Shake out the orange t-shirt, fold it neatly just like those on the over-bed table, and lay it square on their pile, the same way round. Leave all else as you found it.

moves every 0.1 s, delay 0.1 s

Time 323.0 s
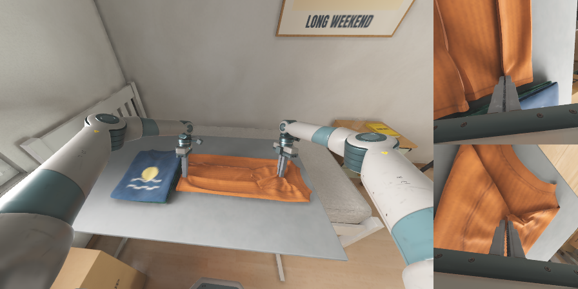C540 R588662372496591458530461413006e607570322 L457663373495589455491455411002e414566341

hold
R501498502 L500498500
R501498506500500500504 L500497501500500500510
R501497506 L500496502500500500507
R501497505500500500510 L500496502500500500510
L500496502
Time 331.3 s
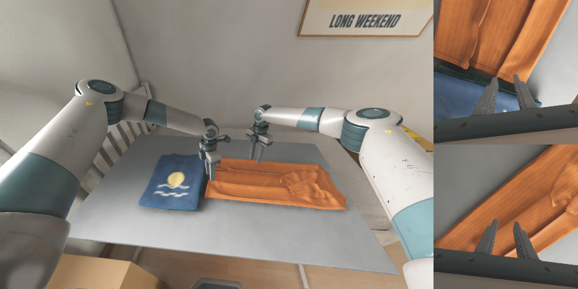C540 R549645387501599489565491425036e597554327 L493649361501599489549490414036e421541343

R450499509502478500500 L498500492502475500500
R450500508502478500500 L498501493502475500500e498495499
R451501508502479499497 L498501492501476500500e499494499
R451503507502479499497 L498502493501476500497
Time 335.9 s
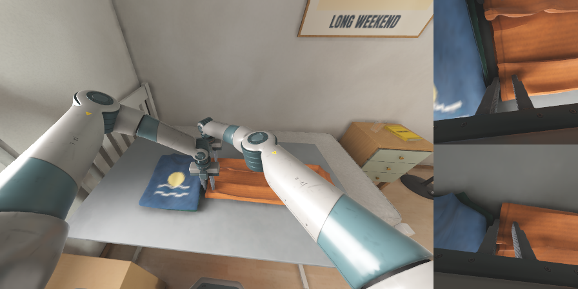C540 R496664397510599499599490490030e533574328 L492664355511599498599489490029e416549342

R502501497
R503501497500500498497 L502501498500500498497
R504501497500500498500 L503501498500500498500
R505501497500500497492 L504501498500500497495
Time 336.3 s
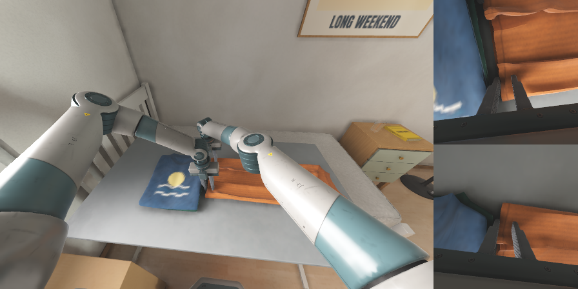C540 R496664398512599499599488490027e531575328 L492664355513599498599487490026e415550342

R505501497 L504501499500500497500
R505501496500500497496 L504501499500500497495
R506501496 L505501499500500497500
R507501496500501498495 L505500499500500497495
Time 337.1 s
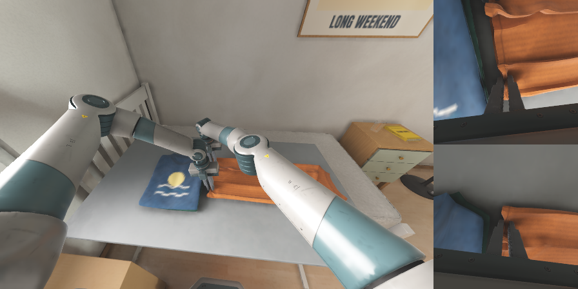C540 R498664398516599499598483490011e528576327 L494664355518598498598482490010e413552342

R506501496 L504501499
L504501498
hold
hold
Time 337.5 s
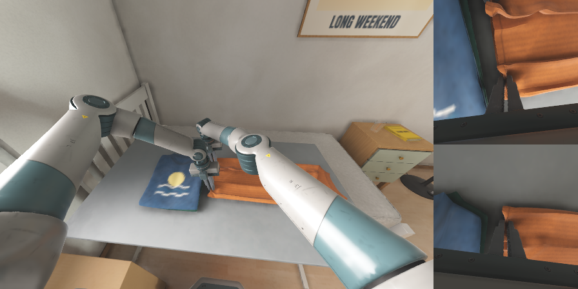C540 R499664397517599499598483490008e530575327 L495664355519598498598481490007e413552342

L501501499
hold
R503502497
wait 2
R502501497
L501502499
R502502497
hold
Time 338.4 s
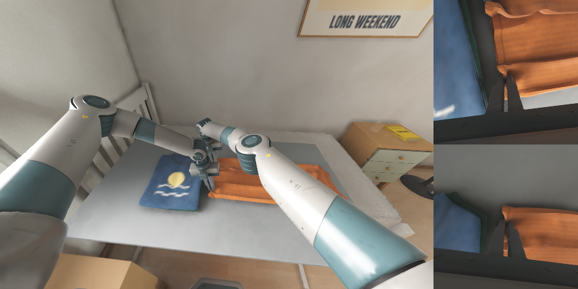C540 R499664398517599499598483490008e530576327 L495664355519598498598481490007e413552342

L501501499
hold
hold
hold
L501502499
hold
hold
L501501499
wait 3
L501502499
R502501497
hold
R502502497 L501501499
hold
hold
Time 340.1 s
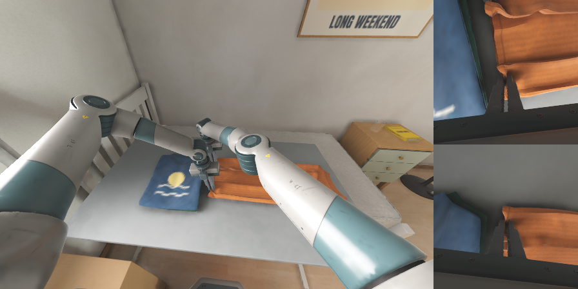C540 R499664398517599499598483490008e529576327 L495664355519598498598481490007e413552342

hold
L501502499
hold
hold
L501501499
hold
hold
L501502499
hold
hold
L501501499
hold
hold
L501502499
hold
hold
L501501499
hold
hold
L501502499
hold
hold
L501501499
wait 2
R503497496 L502497499
R505493496 L503493499500500501500
R507486495500501501500 L505486498501500503500
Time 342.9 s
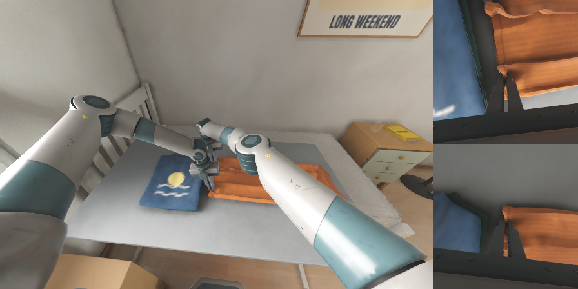C540 R499664397517599499598483490007e531575328 L495664355519598498598481490006e413552342

R510480495500501502500 L508480498501500504500
R512475495500501503500 L510476497501500504500
R514475495500500504500 L512476497501500504500
R515476496500500504500 L514477497500500504500
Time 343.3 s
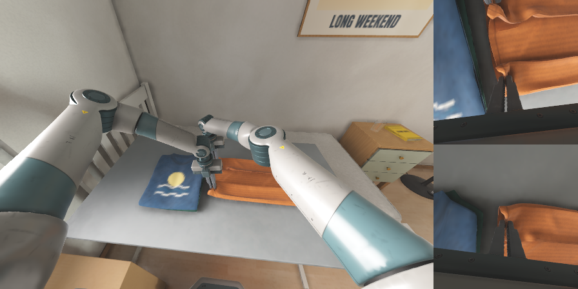C540 R502658396515599499598485490007e542569331 L497658354515599499598485490006e416547342

R516478497500500504500 L515478497500500504500
R515481498 L514482497
R512486498500500503500 L513486497500501502500e516489502
R508490498 Le512495502
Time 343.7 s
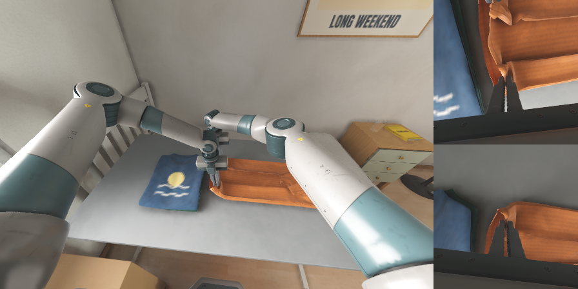C540 R506652396511599499599488490007e552564333 L502652354511599499599489490005e421543343

L505495499500500501500
hold
hold
hold
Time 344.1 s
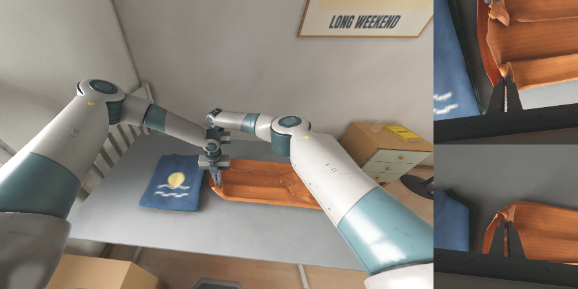C540 R507652396510599499599490490007e554564333 L503652354510599499599490490005e423542343

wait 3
R497503499500500499500 L497502499500500499500
R493507500499500498500 L493506499500500498500
R487513500499500496500 L487513500500500496500
R483518500500500496500 L483519500500500496500
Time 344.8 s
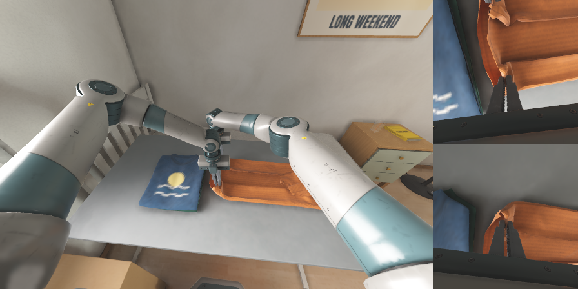C540 R506653396511599498599488490007e549566333 L502653354512599499599488490005e420544343

R482522500500500496500 L482524501500500496500
R483525500 L484526501
R487523499 L487524500
R492520498501500499504 L491519500500500500504
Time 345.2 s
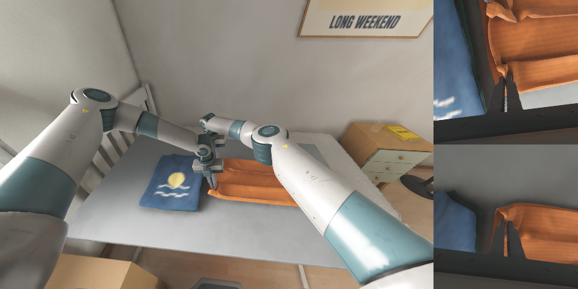C540 R501660397515599497598485490007e536573329 L497660355516599498598484490005e415550342

R495512498501500500500 L494512499
R496505499501500500512 L495505500501500501511
R496500498501500501500 L496501500
R496498498501500501510 L495498499501500501510e501497500
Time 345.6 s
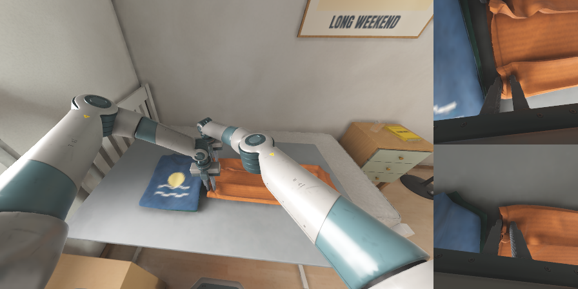C540 R498664397515599498598484490020e530576327 L494664355515599498598485490020e414552342

R496497498 L495498499500500501500
R496496498500500501500 L496497499
L497498500500500501500
R499497497500500501500 L498497500
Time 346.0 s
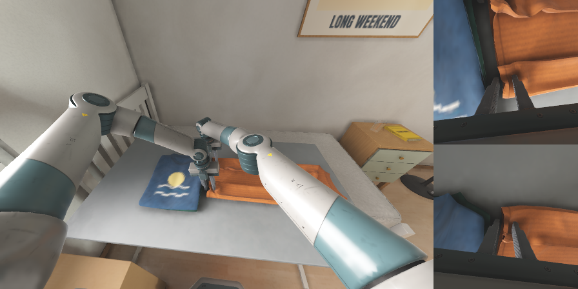C540 R496663397514599498598485489030e529576327 L492663355514599499598486490030e413550342

R501494497 L499494499
R502489497501501501503 L499490499500498501503
R502482496501504502500 L498483497499495502500
R501478495501508502500e520482508 L497479495499492502500
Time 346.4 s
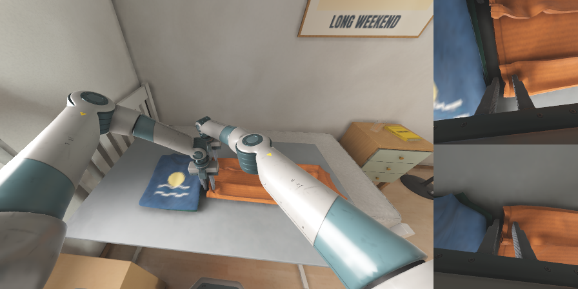C540 R496662397514599498598486489033e532574328 L492662355514599499599486491033e413548341

R504479494502513502500e522482509 L497480490499487502500
R506484492502517502500 L498484484498484502500
R510489491502519502500 L498490479498482502500
R512493491502519502500 L500493477498481502500
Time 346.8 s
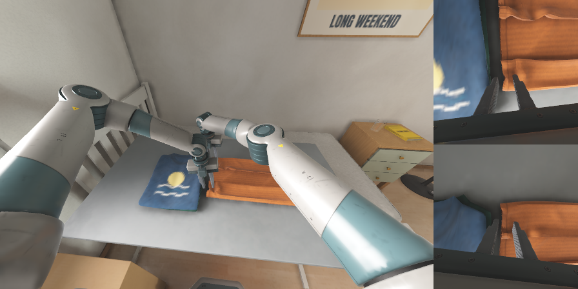C540 R497656396512599499596488475033e541567331 L491656352512599499599488505033e412544341

R511495492502517501500 L500496478498483502500e502495500
R509497493501514501500 L501497482498486501500e504497501
L501499488
L501499493
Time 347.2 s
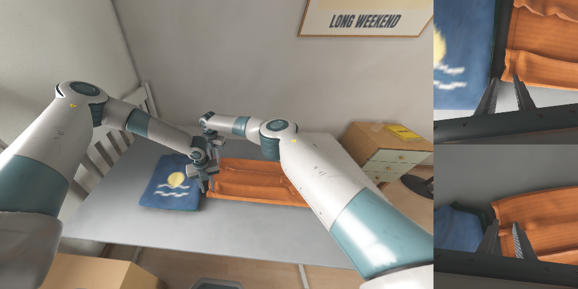C540 R500655394510599499590490458033e548565332 L490655346510599499597490522033e412542341

hold
hold
hold
hold
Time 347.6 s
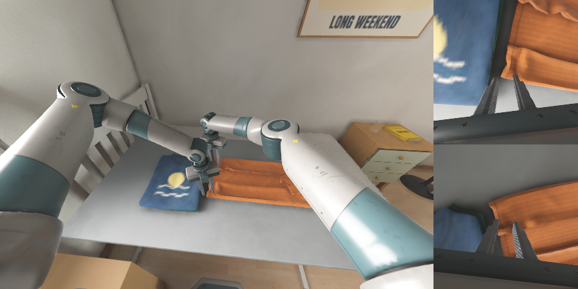C540 R500656394510599498590490457033e548566332 L491656345511599499596490524033e412543341

L501499497 B502501500
L502499494 B504502500
R501499499 L503499491 B507503500
L504500488 B510504500
L505499485 B512504500
